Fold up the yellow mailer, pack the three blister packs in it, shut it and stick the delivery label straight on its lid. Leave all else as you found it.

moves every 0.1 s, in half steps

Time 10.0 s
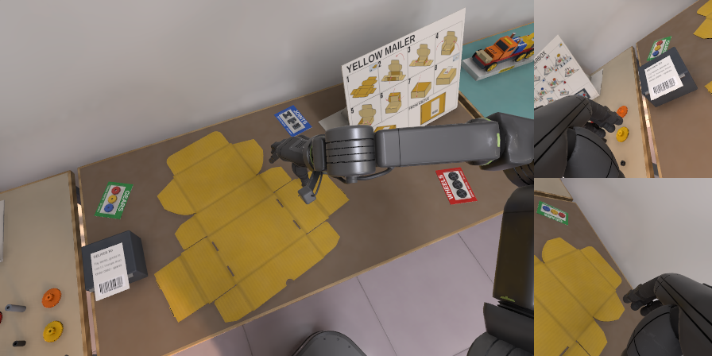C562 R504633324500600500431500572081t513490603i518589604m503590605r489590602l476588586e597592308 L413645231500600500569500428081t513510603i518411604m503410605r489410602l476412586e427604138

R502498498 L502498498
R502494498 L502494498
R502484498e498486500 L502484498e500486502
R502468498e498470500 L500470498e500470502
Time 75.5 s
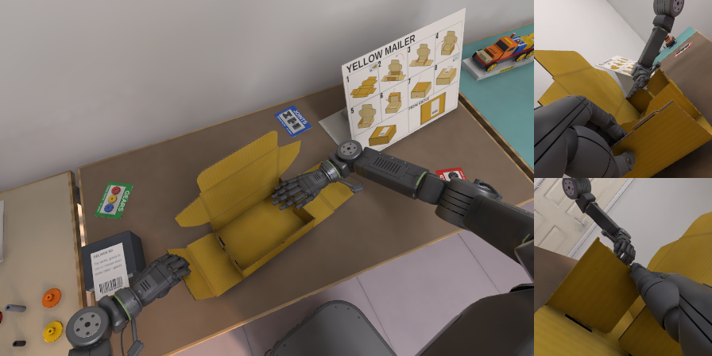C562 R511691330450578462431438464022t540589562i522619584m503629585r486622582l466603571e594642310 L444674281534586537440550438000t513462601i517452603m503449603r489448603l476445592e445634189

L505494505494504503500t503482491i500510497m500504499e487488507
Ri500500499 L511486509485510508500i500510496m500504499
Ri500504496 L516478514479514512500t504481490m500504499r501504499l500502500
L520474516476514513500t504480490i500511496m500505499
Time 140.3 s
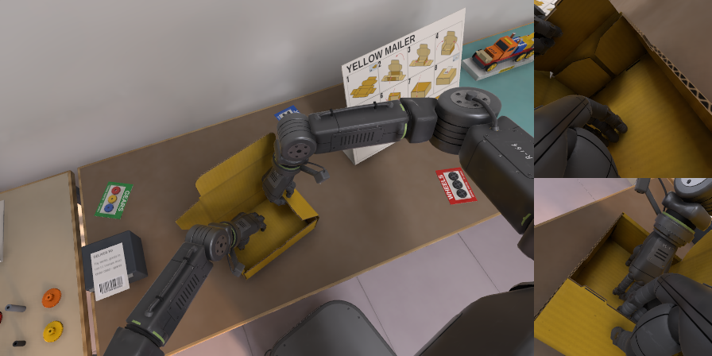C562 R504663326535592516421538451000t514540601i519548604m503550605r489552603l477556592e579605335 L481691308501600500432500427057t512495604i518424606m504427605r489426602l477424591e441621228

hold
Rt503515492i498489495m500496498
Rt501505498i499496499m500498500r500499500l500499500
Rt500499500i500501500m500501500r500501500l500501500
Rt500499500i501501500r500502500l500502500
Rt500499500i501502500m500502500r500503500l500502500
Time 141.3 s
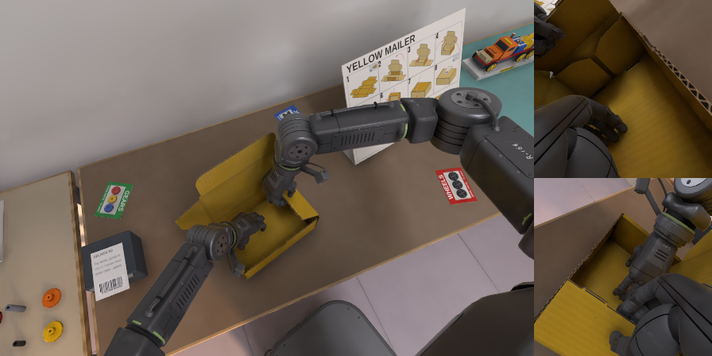C562 R505663325535592516421538451004t513535601i519552605m503553605r489555603l477559592e580605335 L481691308501600500432500427057t512495604i518424606m504427605r489426602l477424591e441621228

R525476509498498504500t500486502i500507500m500507500r500507500l500506499e527478509
R548452518495498507500t500475502i499514500m500513500r500512499l500510499
R565448530488500517500t500466501i499518500m500514500r500511500l500514499
R570460536481500526500t500469499i499515500m500514500r500511500l500509500
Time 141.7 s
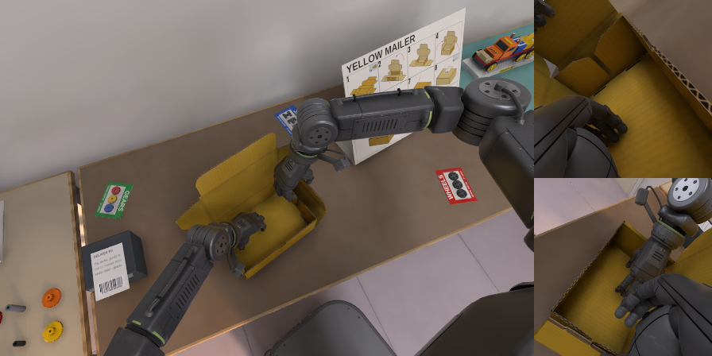C562 R513656329528595512419530449046t513508604i519567605m503566605r489567602l477572592e589601336 L481691308501600500432500427057t512495604i518424606m504427605r489426602l477424591e441621228

R571480545478500532500t500487500r500508500l500504500
R571494549478500534500t499501500l500501500
R569502550478500534500t499508501i499501500
R568504552478500534500
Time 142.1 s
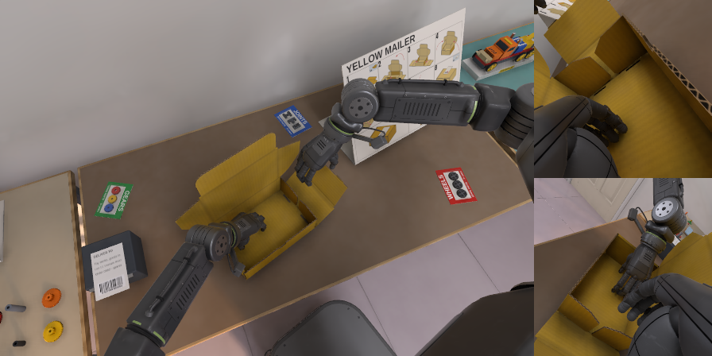C562 R524655337507600499416506447056t512504604i518573605m503573605r489573602l477575592e608602333 L481691308501600500432500427057t512495604i518424606m504427605r489426602l477424591e441621228

R568508552478498534500t500503501
R567512550478498534500
R565522548478498536500
R561534547478500536500
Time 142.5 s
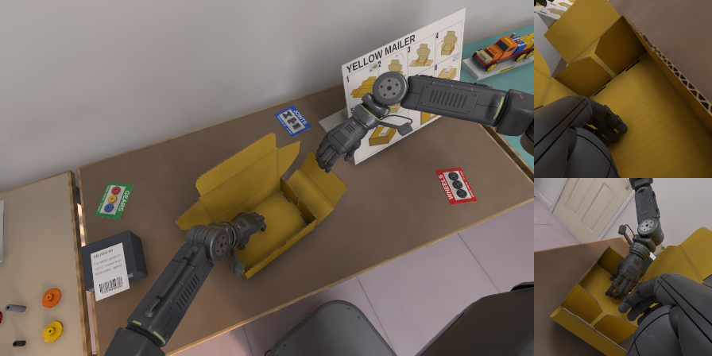C562 R536657345486598484418480447054t512506605i517573605m503573605r489573602l477575592e619603328 L481691308501600500432500427057t512496604i518424606m504427605r489426602l477424591e441621228

R557546545478500534500
R550552538480500532500e495534489
R533540524487500523500e490524497
hold
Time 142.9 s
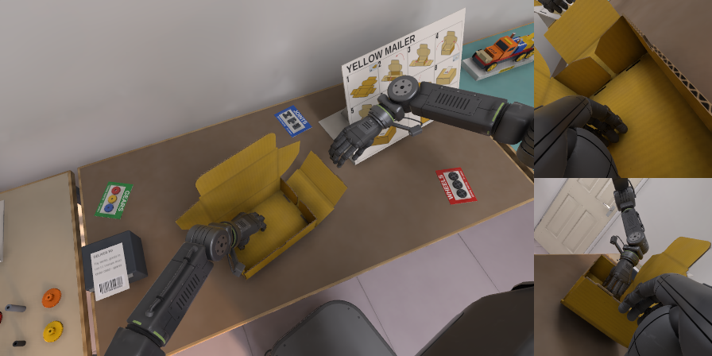C562 R544665351469591474423460450054t512506605i517573605m503573605r489573602l477575592e620609326 L481691308501600500432501427057t512496604i518425606m504428605r489426602l477424591e441621228

hold
hold
hold
R482518486495498505500t500501500r500499500
R465534472493498511500
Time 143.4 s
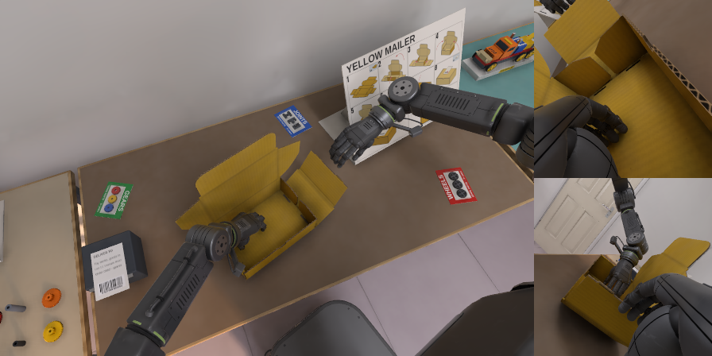C562 R543666351468591473424458450054t512506605i517573605m503573605r489573602l477575592e619610326 L481691308501600500432501427057t512496604i518425606m504428605r489426602l477424591e441621228

R448540460488498515500
R443532455488500517500
R439524453488500517500m500499501
R437518452490498517500
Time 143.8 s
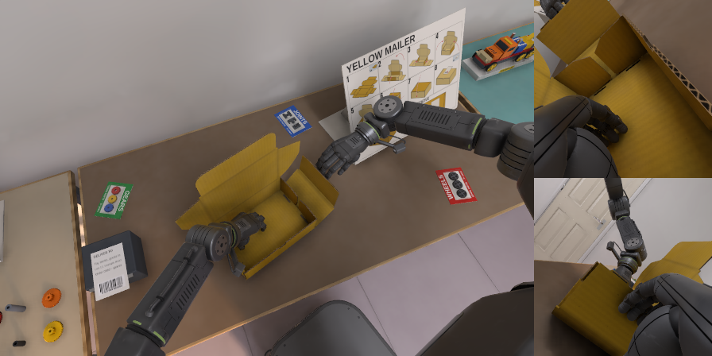C562 R533672343459585467429447453053t513507605i517573605m503573605r489573602l477575592e614617324 L481691308501600500432501427057t512496604i518425606m504428605r489426602l477424591e441621228

R435512452490498515500
R435510452493500511500e470526495
R435508452495500507500e474518497
R439506453500500502500
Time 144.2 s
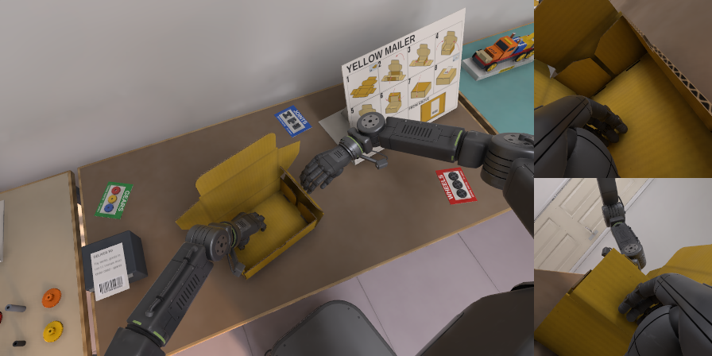C562 R522673335453580462434440456053t513507605i517572605m503572606r489573602l477575592e609622323 L481691308501600500432501427057t512496604i518425606m504428605r489426602l477424591e441621228

R446502460507500489500i500500501
R457498469515500478500m500501500
R463498474520500470500
R467502474522500468500m500507501
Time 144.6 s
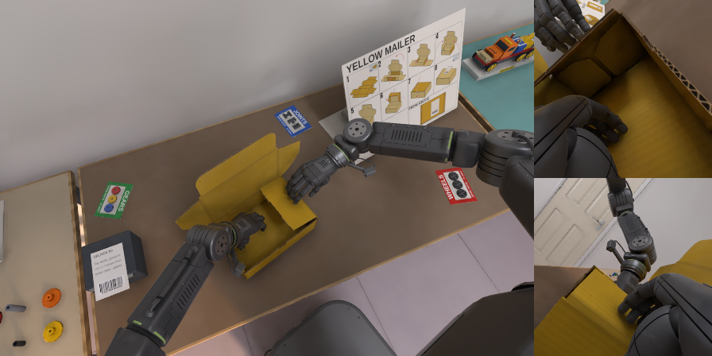C562 R514673329461586468428450452052t513507605i517573606m503570605r489573602l477575592e607621325 L481691308501600500432501427057t512496604i518425606m503428605r489426602l477424591e441621228

R467504476522500466500
R470506478522500466500t500502500m500500501r500498500l500498500
R478512485522500470500t500503500i500501500
R485516490521500472500t501512499i500496500m500496500r500496500l500496500e469470521
